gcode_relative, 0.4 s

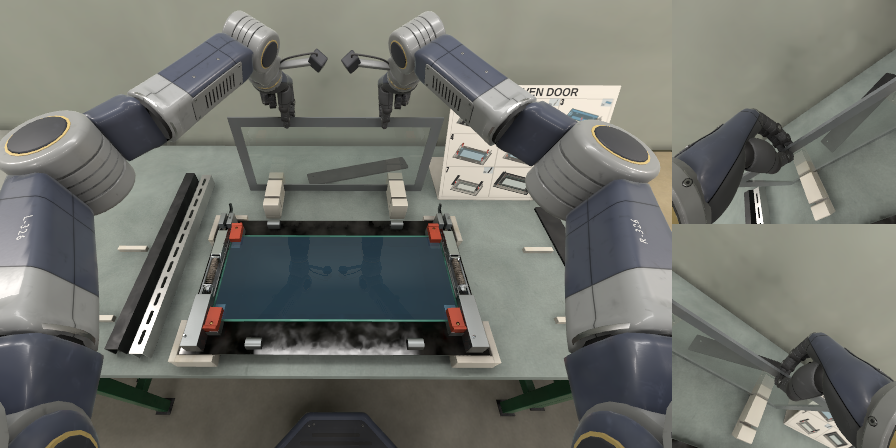R 736 -113 1059, 0 -1 -100, 100 0 0, 0, tips 15 39 124, 18 52 124, 7 52 125, -10 40 60, -21 39 55. L 736 114 1061, 0 -1 -100, -100 1 0, 0, tips 15 -40 125, 24 -53 125, 7 -53 126, -10 -40 60, -21 -40 54. Base. Head 0 51. Camera 112 0 1457, 62 0 -78, 0 -100 0

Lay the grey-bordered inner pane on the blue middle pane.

T1 G91 G1 X0.8 Y0.3 Z22.6 A0.0 B0.0 C0.0 S0.3
T1 M100 (ring) 0.0 0.9 -1.5
T1 M100 (little) -0.4 1.0 -1.2
T2 G91 G1 X0.7 Y-0.2 Z22.8 A0.0 B0.0 C0.0 S0.2
T2 M100 (ring) 0.1 -1.0 -1.4
T2 M100 (little) -0.4 -1.4 -2.5
